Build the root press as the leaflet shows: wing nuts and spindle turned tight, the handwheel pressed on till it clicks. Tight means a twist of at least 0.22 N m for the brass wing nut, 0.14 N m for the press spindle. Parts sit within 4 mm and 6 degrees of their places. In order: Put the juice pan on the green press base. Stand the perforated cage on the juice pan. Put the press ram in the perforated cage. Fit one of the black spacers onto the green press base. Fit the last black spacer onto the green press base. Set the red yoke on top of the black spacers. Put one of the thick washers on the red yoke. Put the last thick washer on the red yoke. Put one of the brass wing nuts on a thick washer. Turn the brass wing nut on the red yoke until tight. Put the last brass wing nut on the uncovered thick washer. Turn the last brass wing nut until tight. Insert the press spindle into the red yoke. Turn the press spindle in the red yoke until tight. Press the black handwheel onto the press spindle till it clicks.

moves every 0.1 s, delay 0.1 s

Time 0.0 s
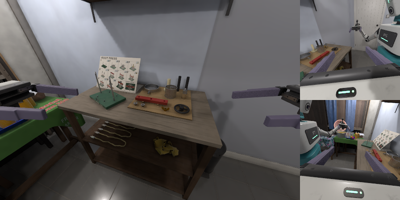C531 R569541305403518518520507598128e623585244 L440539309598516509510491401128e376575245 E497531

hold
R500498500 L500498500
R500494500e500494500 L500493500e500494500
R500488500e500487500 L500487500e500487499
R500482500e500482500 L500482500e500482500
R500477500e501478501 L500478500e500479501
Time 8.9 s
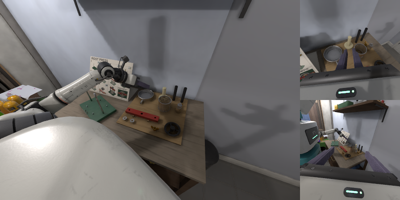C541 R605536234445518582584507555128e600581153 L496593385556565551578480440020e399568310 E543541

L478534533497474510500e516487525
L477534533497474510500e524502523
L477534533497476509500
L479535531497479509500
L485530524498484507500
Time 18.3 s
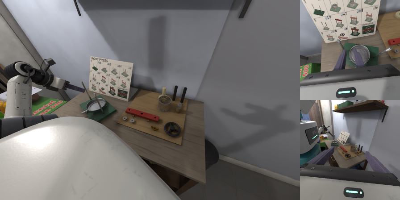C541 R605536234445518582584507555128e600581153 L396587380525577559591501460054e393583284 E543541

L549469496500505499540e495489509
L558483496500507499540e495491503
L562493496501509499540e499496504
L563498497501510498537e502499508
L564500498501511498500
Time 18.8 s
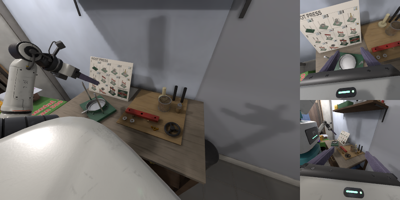C541 R605536234445518582584507555128e600581153 L427578377534576556585501448094e392579288 E543541

L564502498501512498500
L564504497501512498500
L564506498501512498500
L563509499501512498500e507497518
L562512499502513498500
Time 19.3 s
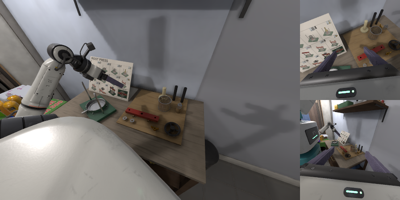C541 R605536234445518582584507555128e600581153 L459580376545575549573500432112e394576297 E543541

L562515500502513498500
L561518501501511498500
L559520502501510497500
L556523502502510497500
L553524502502509498500
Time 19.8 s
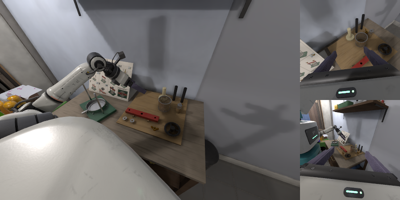C541 R605537234445518582584507555128e600581153 L495591375558572538556500417112e397567309 E543541

L545524504501507499500
L535522505501505499500e516493520
L531521505501504498500e524525512
L536524505e532538510
L540530506e538539509
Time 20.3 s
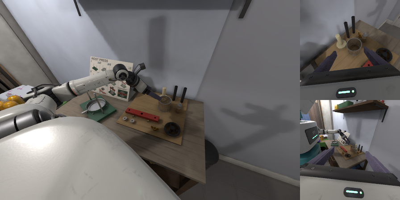C541 R605536234445518582584507555128e600581153 L514602377562571534548500412112e409569320 E543541

L537528505501501500500
L528521504
L515512503
L505506501
L501501501
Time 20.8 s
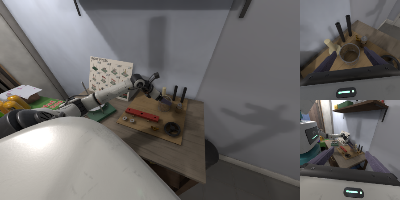C541 R605536234445518582584507555128e600581153 L529614379562571533547500412112e422580322 E543541

hold
hold
L500504502
L502511504
L505517505
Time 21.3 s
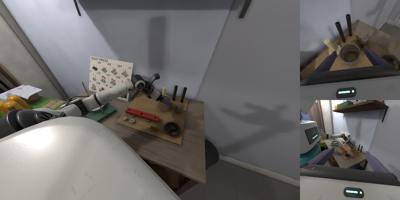C541 R605536234445518582584507555128e600581153 L530617380562571533547500412112e422581322 E543541

L507518505
L506518504
L505517503
L504512502
hold
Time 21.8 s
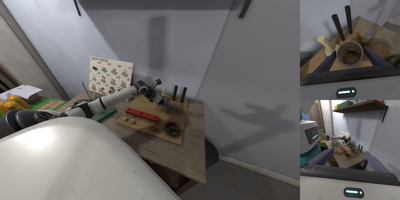C541 R605536234445518582584507555128e600581153 L533625382562571533547500412112e426585321 E543541

hold
L500500500500500499496
L500500500
hold
hold
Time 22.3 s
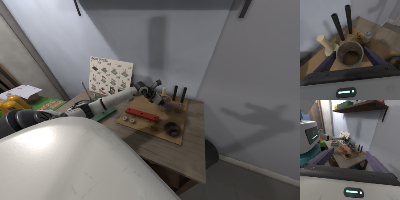C541 R605536234445518582584507555128e600581153 L533625382563570533547500412108e426585320 E543541

L500500500500500501496
hold
L500500500500500500496
hold
L500500500500500500496
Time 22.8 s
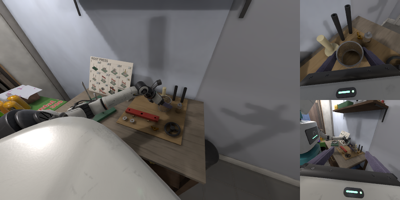C541 R605536234445518582584507555128e600581153 L533625382562571533547500412100e426585320 E543541

hold
L500500500500500500496
hold
L500500500500500500496
hold
L500500500500500500496
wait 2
L500489500
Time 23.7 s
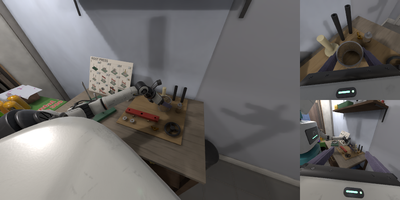C541 R605536234445518582584507555128e600581153 L533625382562571533547500412091e426585321 E543541

L498477500
L491464503
L481457505
L471455506
L463456508
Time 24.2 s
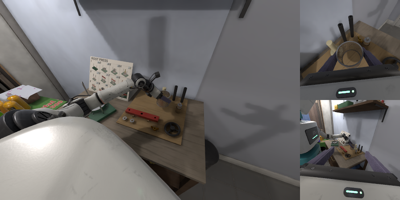C541 R605536234445518582584507555128e600581153 L527609383562571534547500412091e419575324 E543541

L459458509499499500500
L457460510500498500500e469466494
L455463510500497500500e470467490
L455466510500497500500e476480487
L452469511500496500500e485500486
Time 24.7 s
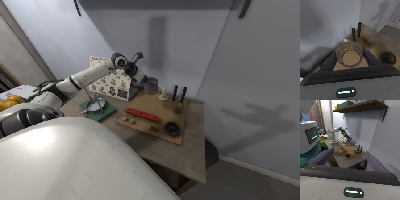C541 R605536234445518582583507555128e600581153 L503587388562571535550500413091e403558320 E543541

L448474512500495500500e492515486
L445478512500495501500
L443481512500494501500
L441484510500493500500
L440488507500493500500
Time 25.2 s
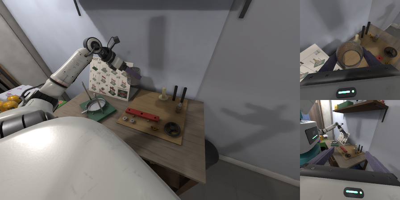C541 R605537234445518582583507555128e600581153 L471572395558570542558500419091e400567313 E543541

L439493503499494501500
L439497499499494501500
L439502495500494501500
L439507491500494501500
L440511487499494500500
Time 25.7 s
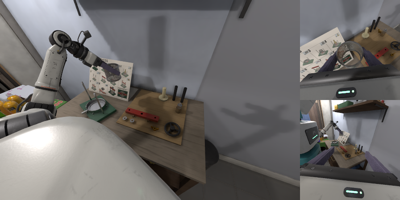C541 R605537234445518582583507555128e600581153 L438571393553570548566500425091e399574306 E543541

L442514485499494500500
L446522484499495501500e491510475
L452532484499496501500e490511471
L464544486e498519473
L477552489
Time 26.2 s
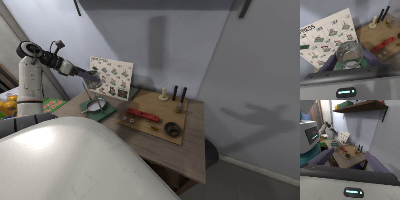C541 R605536234445518582583507555128e600581153 L412585386550570551572500430091e396582293 E543541

L487554491
L493551493
L497540496500499500500
L499528498
L500515499
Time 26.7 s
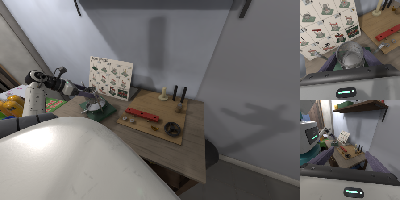C541 R605536234445518582584507555128e600581153 L408609382549571551572500431091e400591284 E543541

hold
hold
hold
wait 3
L499498500
hold
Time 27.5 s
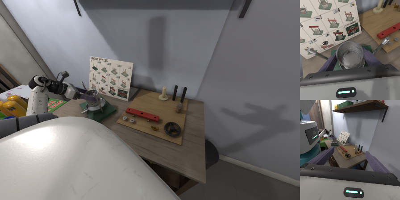C541 R605536234445518582584507555128e600581153 L408610382549571551572500431091e400591283 E543541

hold
hold
L501505500
L501510499
L500512499e506505499
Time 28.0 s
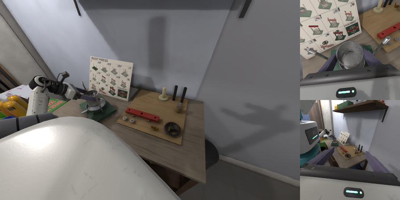C541 R605536234445518582584507555128e600581153 L408613382549571551572500431091e401592283 E543541

L500512500
L500512500
L500512499500500501500
L500511500
L500509500
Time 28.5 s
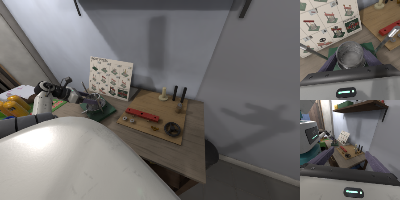C541 R605537234445518582584507555128e600581153 L408620382548571551572500431091e403594282 E543541

L500505500
hold
hold
L500502500500500500511
hold
L500501500
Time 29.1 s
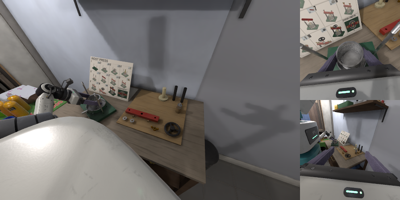C541 R605537234445518582584507555128e600581153 L408621382549571551572500431102e403595282 E543541

hold
hold
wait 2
L500489500
L500477500
L500463500
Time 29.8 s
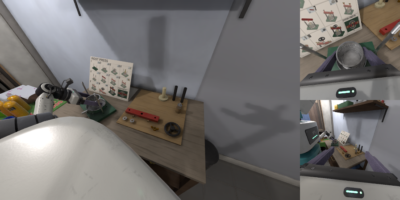C541 R605537234445518582584507555128e600581153 L408618382549571551572500431102e402593282 E543541

L500453501e490486513
L500445503500501500500e489481520
L502442506500502499496
L514447511500503499500
L528456515500503499500
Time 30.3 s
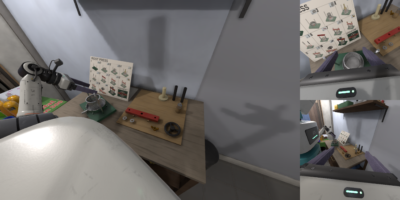C541 R605536234445518582584507555128e600581153 L410587385550570550571500429102e396582293 E543541

L542471518501503499500
L552484519501504499496
L557489519501504499500
L558489518502504499496
L557490518502504498500
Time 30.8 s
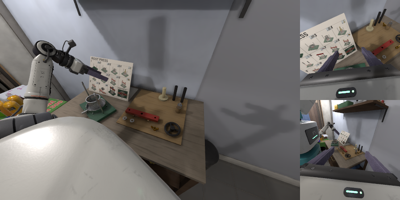C541 R605536234445518582584507555128e600581153 L435577394554570547566500425090e397574304 E543541

L558490518501505498496
L559493517501505498500
L559497515502505498496
L559504510502505498500
L558511506501504498496
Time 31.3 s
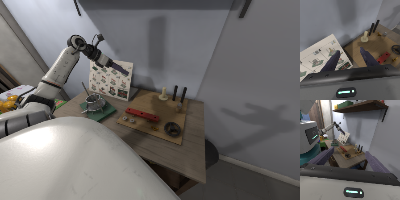C541 R605536234445518582584507555128e600581153 L471574403560568543559500419082e400562315 E543541

L554516503501504498500
L551519501502504498496
L544520501502504498500e507481512
L535519502501503498496e512499511
L531518503501502498500e518518511
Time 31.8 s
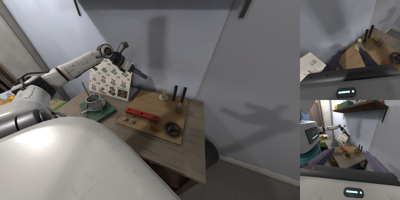C541 R605537234445518582584507555128e600581153 L496584404563566540553500415070e404553322 E543541

L535520503501502499496e525531511
L542525504501503499500
L548529504501504499496
L548530503501503499500
L543526503501502499496
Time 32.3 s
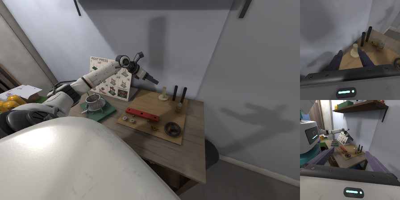C541 R605536234445518582584507555128e600581153 L519598405567565537548500412062e422570328 E543541

L532520503
L521513502
L509506500500500500500
L502502500
hold
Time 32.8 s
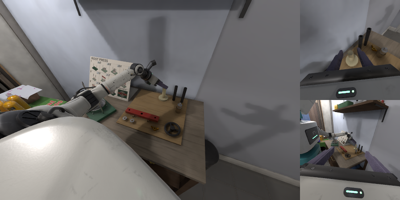C541 R605536234445518582584507555128e600581153 L529604406567564536547500412058e431574330 E543541

L500500500500500500497
hold
hold
L499500500
hold
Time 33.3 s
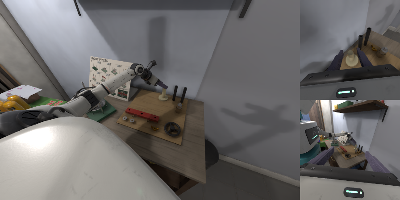C541 R605536234445518582584507555128e600581153 L529604406567564536547500412055e431574329 E543541

hold
L502507502
L505515504
L508519504
L509519504
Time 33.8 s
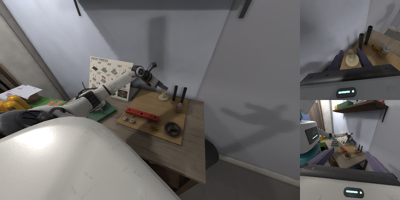C541 R605536234445518582584507555128e600581153 L531610407568564536547500412055e434576329 E543541

L507518504
L506515503
L503508502
L501502501
hold
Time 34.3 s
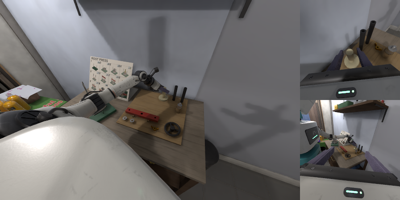C541 R605536234445518582584507555128e600581153 L534616409567564536547500412055e438578329 E543541

L500500500500500500460
L500500500500500500460
L500500500500500500460
L500500500500500500460
L500500500500500500470
hold
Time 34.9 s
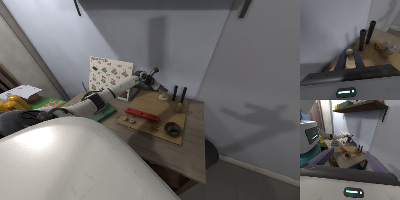C541 R605536234445518582584507555128e600581153 L534616409567564536547500412027e438578329 E543541

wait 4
L499489500
L496478499
L484470497
L469470493500499499500
L454475489
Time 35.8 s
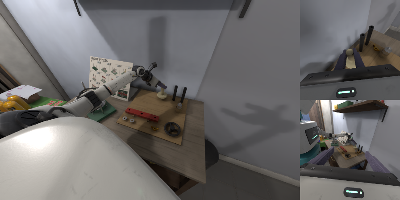C541 R605536234445518582583507555128e600581153 L526605407567564537548500412027e429574329 E543541

L447482488500499500500
L453487489
L463490491500499500500e465477486
L467492492e468469487
L469493493500499500500e472466488
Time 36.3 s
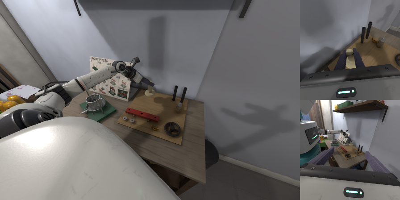C541 R605536234445518582583507555128e600581153 L501597402567564539550500414027e406559321 E543541

L474493494e481483488
L477495494e487504486
L477495495
L475494496500499500500
L468492494500498500500
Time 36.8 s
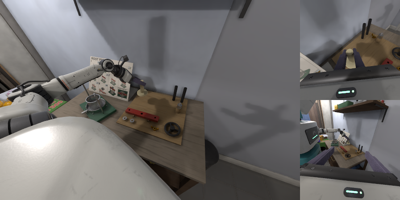C541 R605536234445518582583507555128e600581153 L489594399566564539551500414027e398560314 E543541

L454490491500498500500
L443488488500498500500
L440488486500497500500
L441489487500497500500
L441489487500498500500
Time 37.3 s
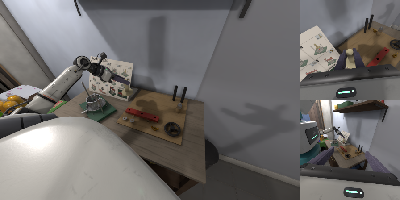C541 R605536234445518582583507555128e600581153 L459588393564563543555500417027e393574298 E543541

L441490487500498500500
L441491487500498500500
L441492487499498500500
L441493487499498500500
L443495488
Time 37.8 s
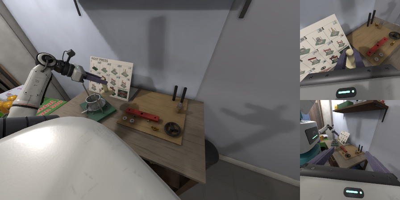C541 R605536234445518582584507555128e600581153 L422583385563563545558500419027e390576289 E543541

L447498488500499500500
L459505491
L477515496500499500500
L492516499
L498508500
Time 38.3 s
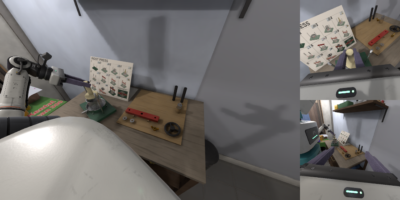C541 R605536234445518582584507555128e600581153 L407587381562563546559500419027e389575286 E543541

hold
hold
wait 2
L501500500
hold
hold
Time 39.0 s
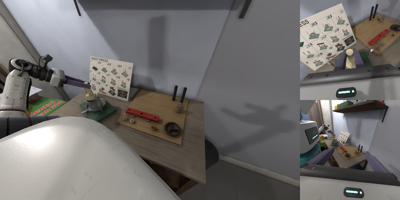C541 R605536234445518582584507555128e600581153 L407588381562563546559500419027e389576286 E543541

hold
L501506500
L501513499
L500521499
L500527500
L500529500
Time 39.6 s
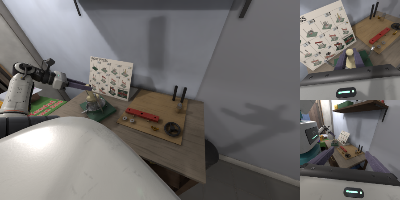C541 R605536234445518582584507555128e600581153 L408597381562563546559500419027e390579284 E543541

L499529500
L500525500
L500520499
L500515499
L500512500
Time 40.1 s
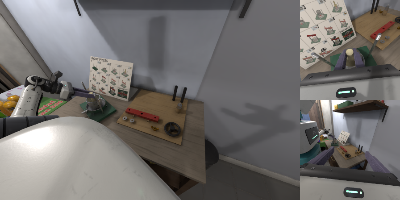C541 R605536234445518582584507555128e600581153 L408609381562563546559500419027e392583282 E543541

L500507500
hold
hold
L500500500500500500510
hold
hold
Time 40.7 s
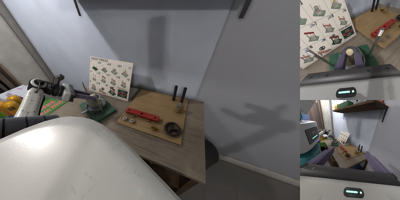C541 R605536234445518582584507555128e600581153 L408611381562563546559500419035e393583282 E543541

hold
hold
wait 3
L499489500
L500477500
L504465501
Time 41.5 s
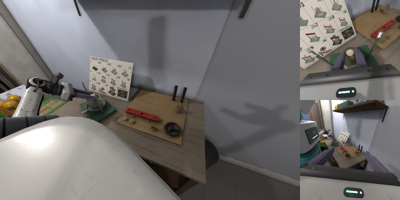C541 R605536234445518582584507555128e600581153 L408606381562563546559500420037e392582282 E543541

L511458504500500500513
L528463509500499500500
L544473513500498500500
L553481514500498500500
L556486512500498500500
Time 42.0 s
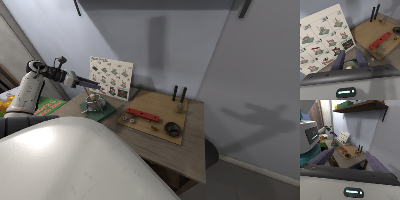C541 R605537234445518582584507555128e600581153 L425589386561564547561500421050e391578287 E543541

L557492509500497499500
L558497506500497499500
L558500504500497500500
L558503503500497500500
L558504502500497499500
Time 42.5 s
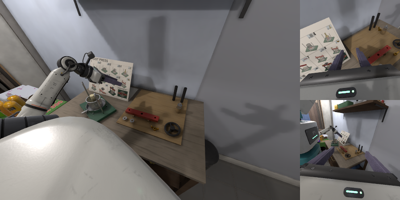C541 R605536234445518582584507555128e600581153 L458587389557564550566500425050e392576293 E543541

L558505502501496499500
L559506502501496500500
L558506503500497500500
L554506504500498500500
L550506503500498500500
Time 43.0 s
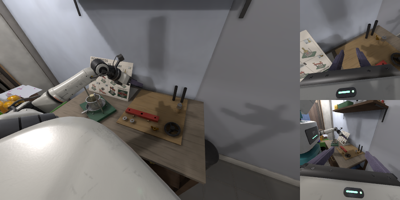C541 R605536234445518582584507555128e600581153 L490590390554564554571500429050e396565309 E543541

L540504503500498499500
L526503503
L517503502500499500500e508470516
L513503503e509487512
L514502503500499500500e511512508
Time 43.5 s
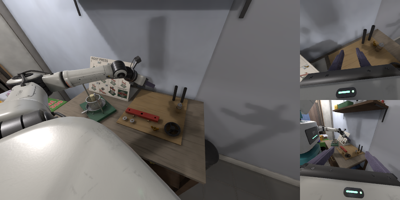C541 R605536234445518582584507555128e600581153 L505592391553564556573500431050e402549321 E543541

L516503502e515527507
L516503502
L524504502500499500500
L541506504500498500500
L554509505500498500500
